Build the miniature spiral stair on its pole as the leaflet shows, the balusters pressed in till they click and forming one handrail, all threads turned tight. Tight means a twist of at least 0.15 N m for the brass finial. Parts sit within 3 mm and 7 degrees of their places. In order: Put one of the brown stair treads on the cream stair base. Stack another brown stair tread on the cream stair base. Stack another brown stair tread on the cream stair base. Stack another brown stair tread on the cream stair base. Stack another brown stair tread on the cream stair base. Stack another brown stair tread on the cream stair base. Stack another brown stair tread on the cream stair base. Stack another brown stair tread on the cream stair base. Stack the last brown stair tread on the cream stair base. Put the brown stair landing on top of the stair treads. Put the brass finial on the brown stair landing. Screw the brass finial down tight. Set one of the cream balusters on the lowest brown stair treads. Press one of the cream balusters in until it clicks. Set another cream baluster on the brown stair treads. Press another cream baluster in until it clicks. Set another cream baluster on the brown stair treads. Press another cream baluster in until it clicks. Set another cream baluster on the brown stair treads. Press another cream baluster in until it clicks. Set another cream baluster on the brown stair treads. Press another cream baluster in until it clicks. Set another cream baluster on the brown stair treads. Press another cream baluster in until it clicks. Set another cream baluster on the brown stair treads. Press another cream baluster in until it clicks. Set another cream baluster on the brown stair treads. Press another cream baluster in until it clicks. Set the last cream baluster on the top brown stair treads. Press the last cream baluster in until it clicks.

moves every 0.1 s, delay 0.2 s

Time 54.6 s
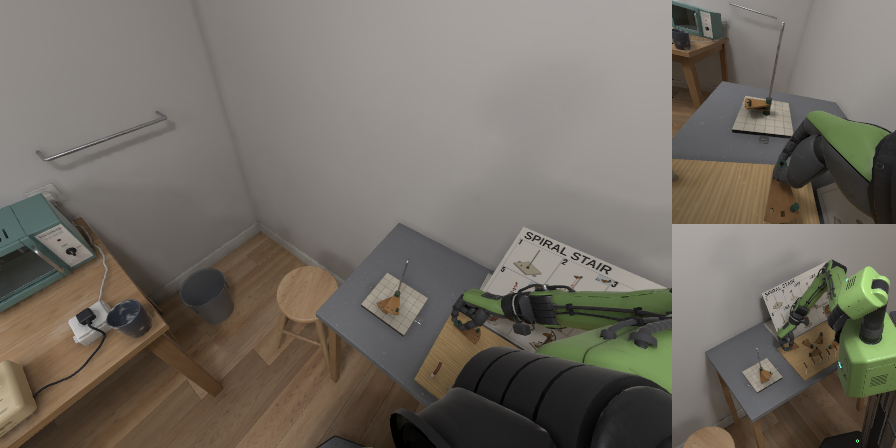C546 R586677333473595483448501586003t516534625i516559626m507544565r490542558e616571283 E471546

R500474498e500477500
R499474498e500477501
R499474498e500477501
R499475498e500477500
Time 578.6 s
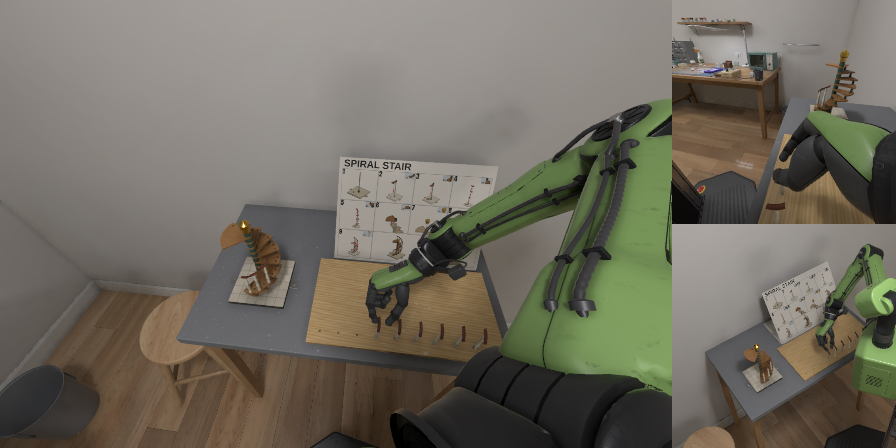C546 R526642317488587452402497519005t515532624i516561625m507543574r490540566e591541321 E471546

R500513499507504496500
R500509499506503497500
R500506499504502498500
hold
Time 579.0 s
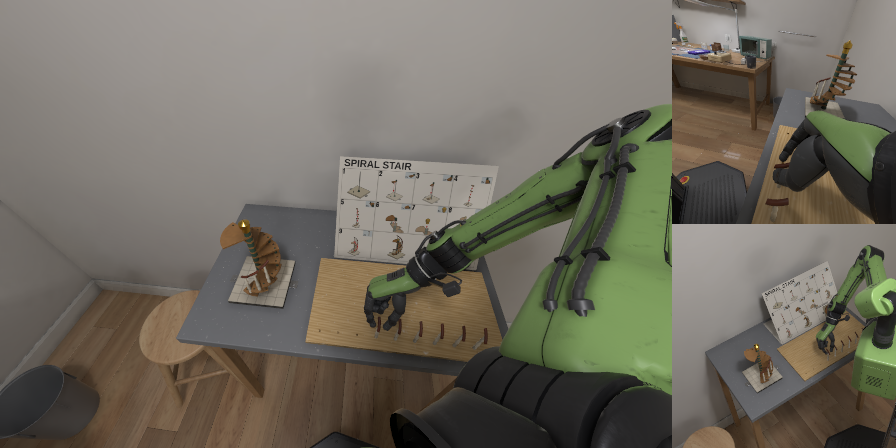C546 R526646317490592461403500523005t515532624i516561625m507543574r490540566e592542321 E471546

R500501500
hold
hold
R500500501500500499500
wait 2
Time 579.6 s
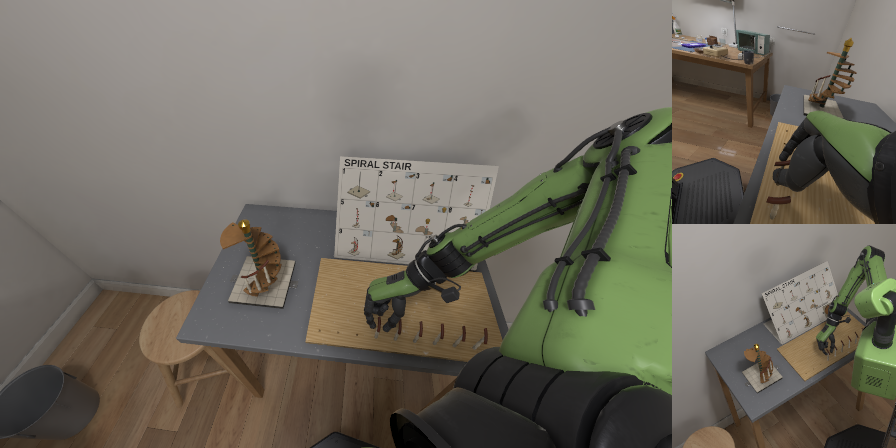C546 R526647317491592462403500524005t515532624i516561625m507543574r490540566e592543321 E471546

hold
Rt500504500i501495500
hold
Ri501495500
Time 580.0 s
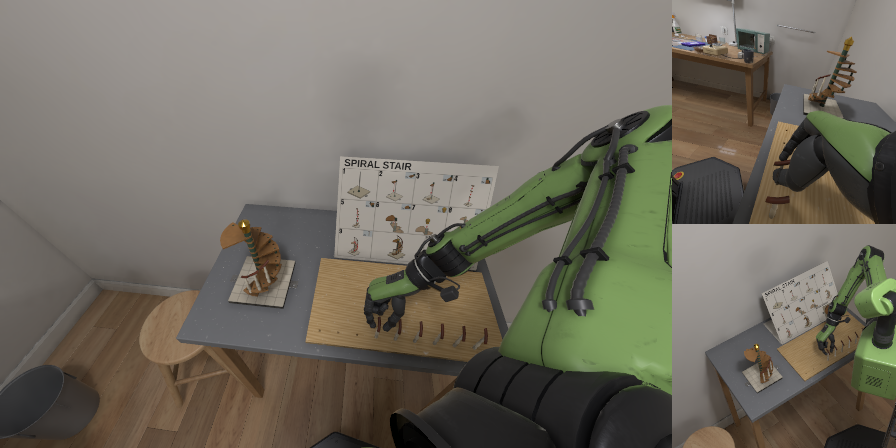C546 R526647317491592462403501524004t515533624i516560626m507543574r490540566e592542321 E471546

Rt499503500i500495500
Rt499503500i500495500
Rt500503500i500495499
Rt501501500
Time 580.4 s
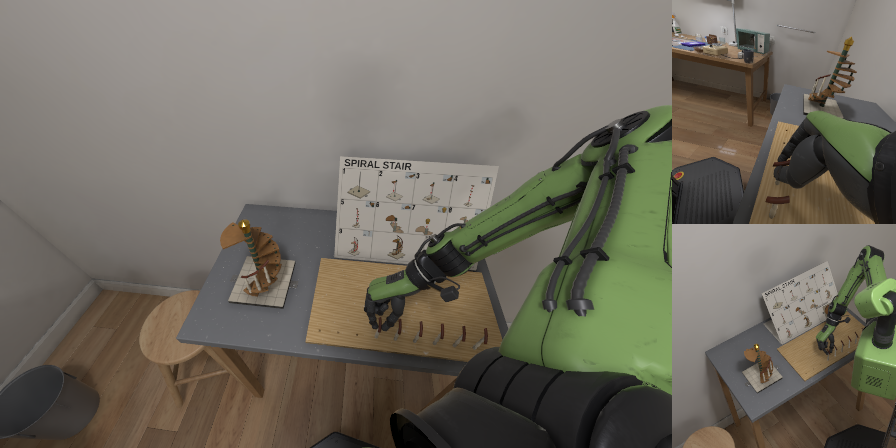C546 R526647317491592462403501524000t515536624i516555626m507543574r490540566e592542321 E471546

Rt501506498i501494497m500500497r500500498
Rr500500497
Rt501508498i501494498m500500497
Ri501493498m500500497r500500497
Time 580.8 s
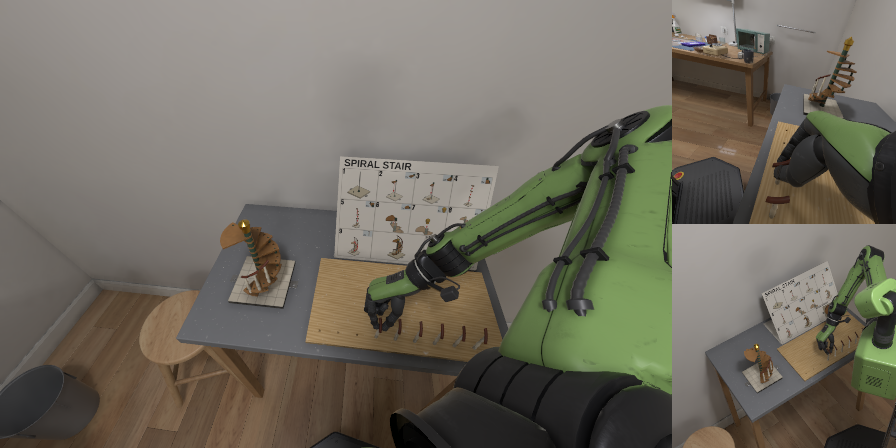C546 R526647317491592462403501524000t515537624i516553625m507544572r490540564e592542321 E471546

Rm500500497r500500497
Rm500500497
R500498500m500500497r500501497
R500493500e500492500
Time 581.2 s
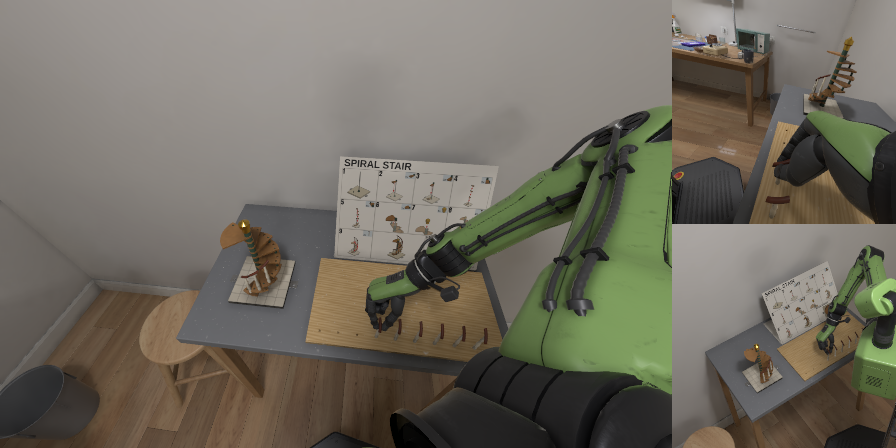C546 R526647317491592462403501524000t515537624i516553626m507544569r490540561e592542321 E471546

R500485500m500500497e500485500
R500478500e499479500
R500473500e499476501
R500471500e499475501
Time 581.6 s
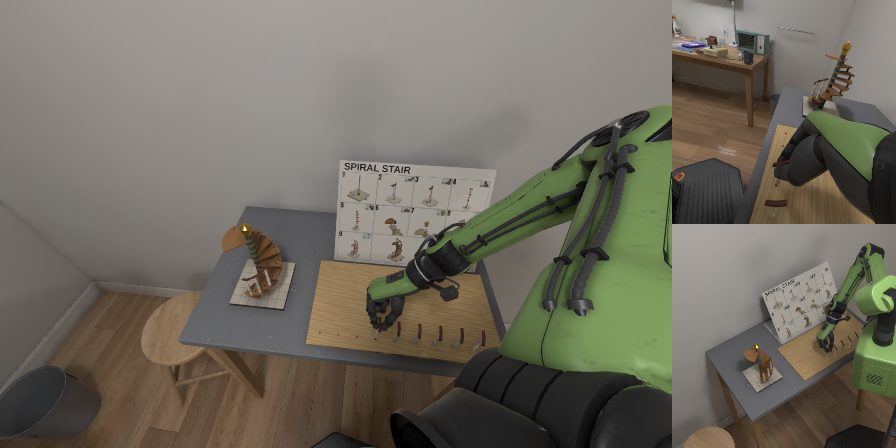C546 R526647317491592462403501524000t515537624i516553626m507544566r490541559e592542321 E471546

R501472499e499476501
R502474499e500477500
R502475499e500477500
R502475499e500477500
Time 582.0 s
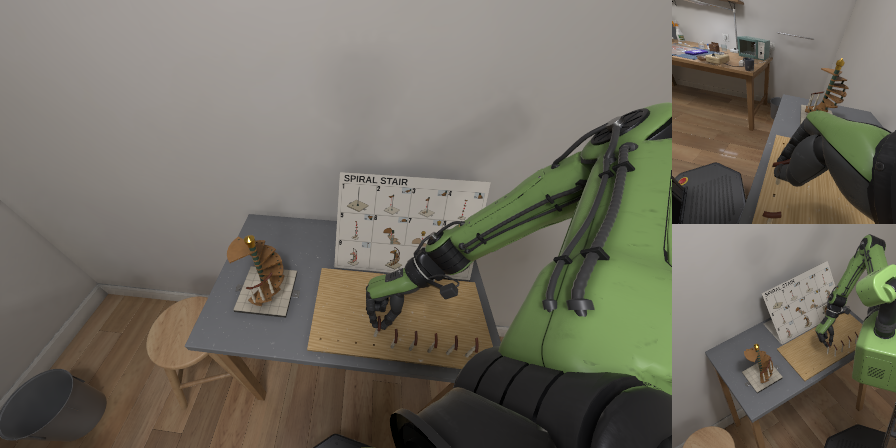C546 R526646317491592461403501523000t515537624i516553626m507544565r490541559e592542321 E471546

R502475499e500478500
R502477499e500478500
R502481499e501480499
R501489499e501487500
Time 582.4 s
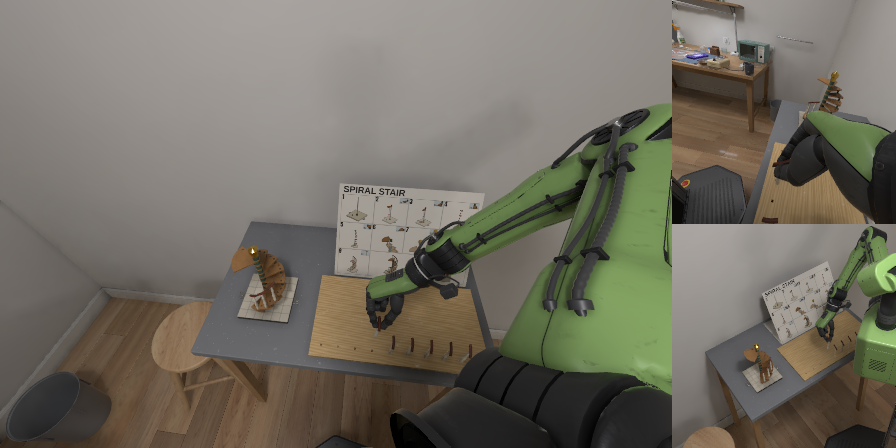C546 R526646317491592461403501524000t515537624i516553626m507544565r490541559e592542321 E471546

R500496499
hold
hold
hold
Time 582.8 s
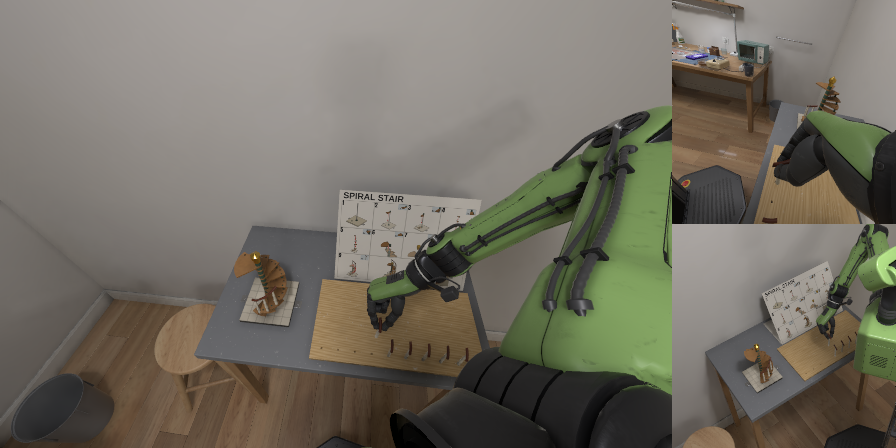C546 R526647317491592462403501524000t515537624i516553626m507544565r490541559e592542321 E471546

hold
R500499508500504499500
R501498518500510498500
R501496530500517497500
R502494538500522497500
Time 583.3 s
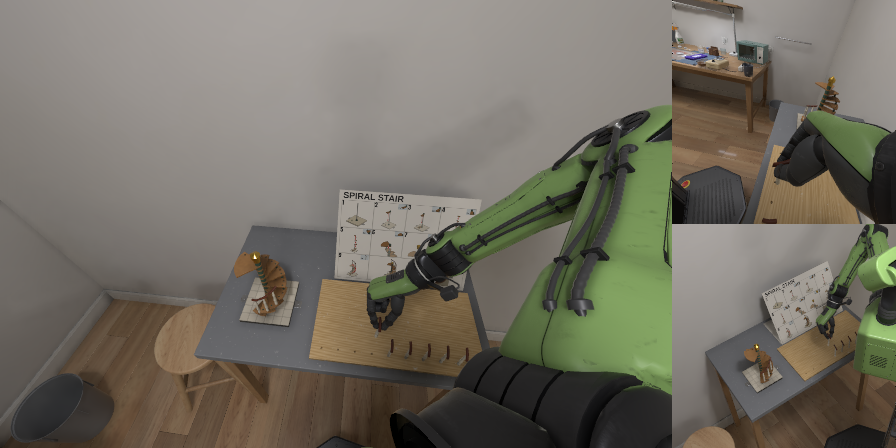C546 R526646319491592462404502528000t515537624i516553626m507544565r490541559e592542321 E471546

R503493541499524498500
R503492541499525500500
R504490541499525501500m500501500r499501499
R504489540499524501500
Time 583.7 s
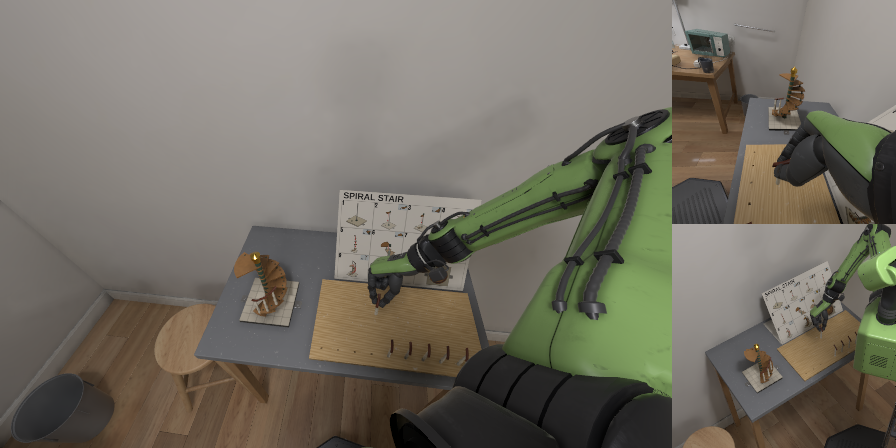C546 R527644335482592465418506556000t515537624i516553626m507544565r490541559e595542318 E471546

R505488538500523502500t500508497
R505488534500520503500m500500499
R504490525500516503500
R503493517500511502500
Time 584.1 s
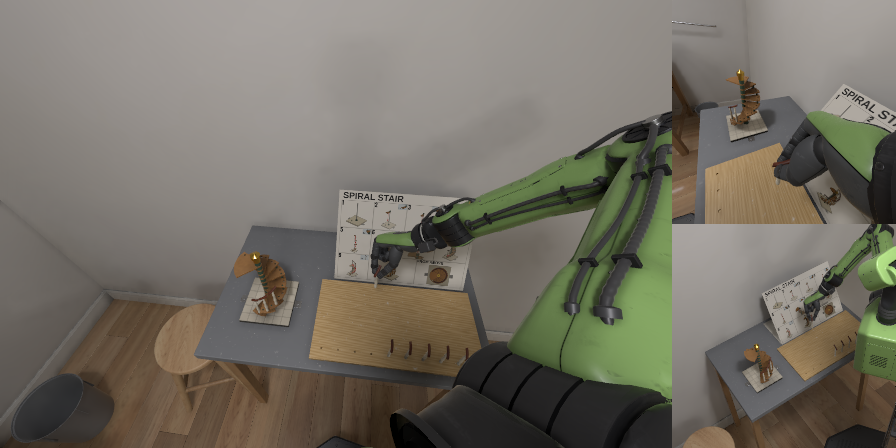C546 R529639354467591473444505583000t515538624i516553626m507545565r489542558e597541316 E471546

R502496508t501505499i501495499m500500501
Rt502504499i501496499m500500502r501500501
R499500500501500500500m500500503r501499502
Rt501504499
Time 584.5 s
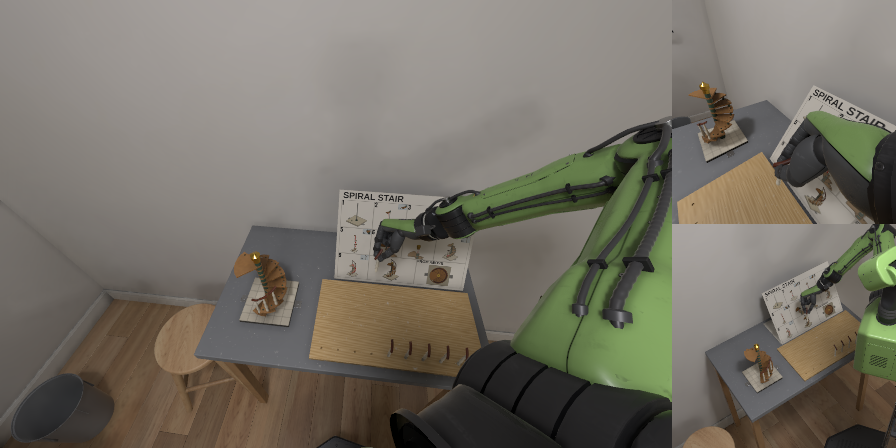C546 R529637358463590476452504588000t515537624i516554626m507544565r490542558e597541316 E471546

hold
hold
B500500508
B500500521
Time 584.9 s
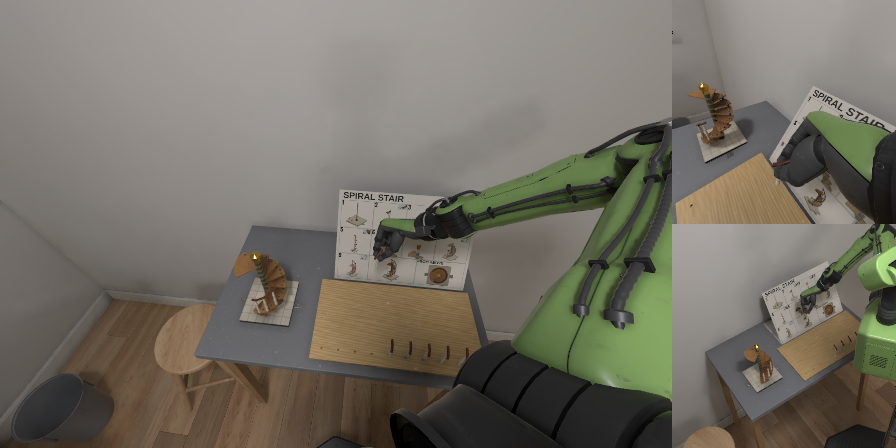C546 R529637358463590477453503588000t515537624i517554626m507544567r490541559e597541315 E471546

B500500538
R498499500 B500500551
B500500562
B500500569
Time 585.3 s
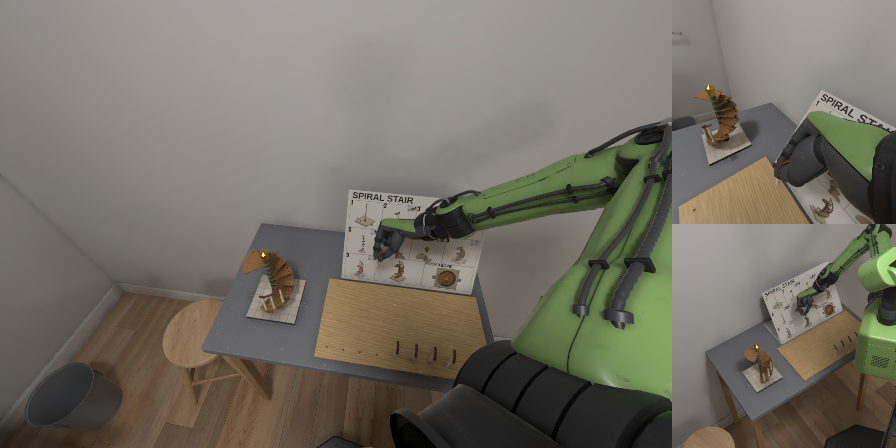C546 R529637358463590477452503588000t515537624i517554626m507544567r490541560e595541317 E471546

B500500573
B500500573
B500500570
B500500563
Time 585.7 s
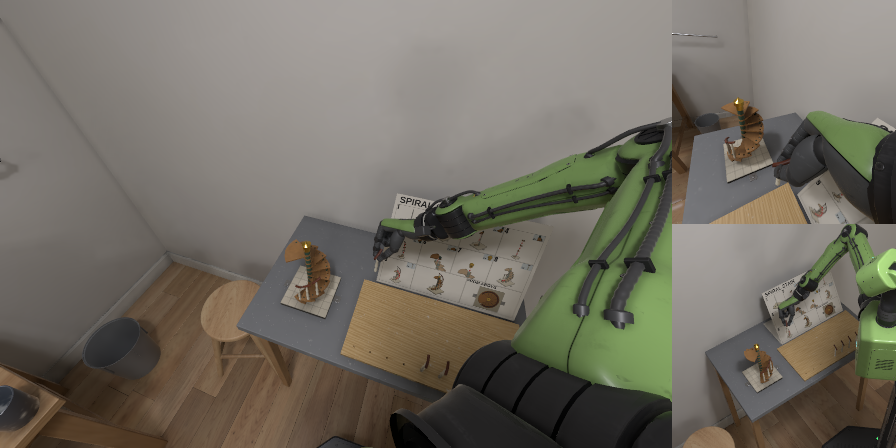C546 R529637358463590477452503588000t515537624i517554626m507544567r490541560e595541318 E471546

B500500552
B500500540
B500500525
B500500510
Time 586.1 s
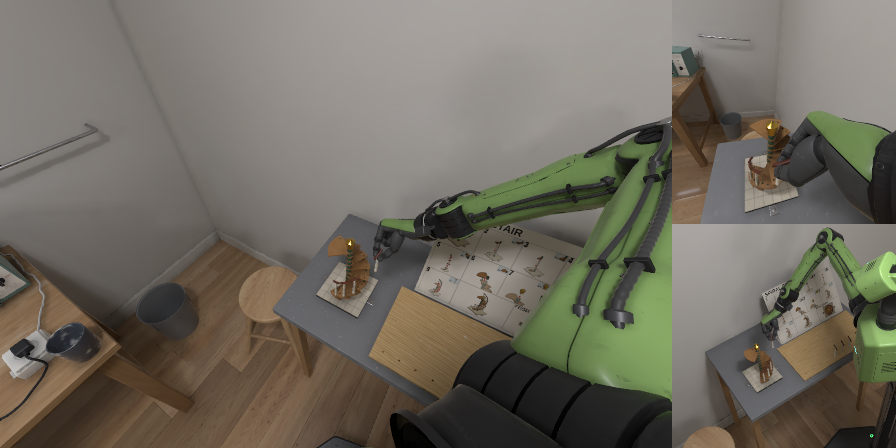C546 R529637358463590477452503588000t515537624i517554626m507544567r490541560e596541316 E471546

R501500500
hold
hold
hold
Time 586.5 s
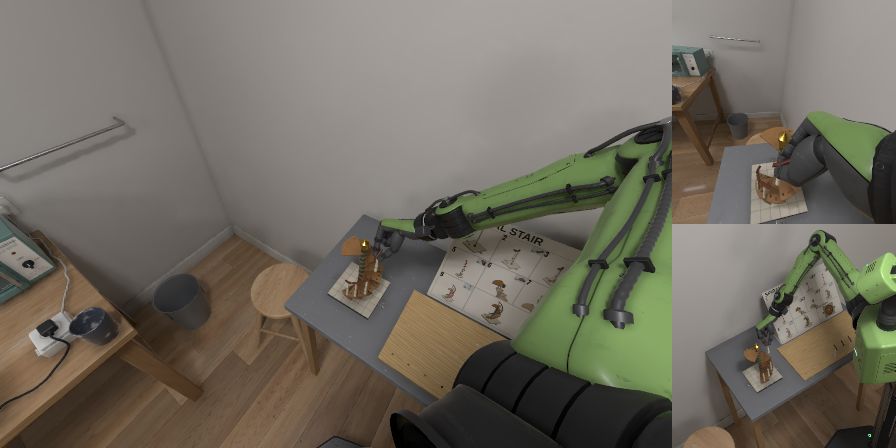C546 R529637358463590477452503588000t515537624i517554626m507544567r490541560e597541316 E471546

hold
R500502500
R500509500e500509500
R500518500e500517500
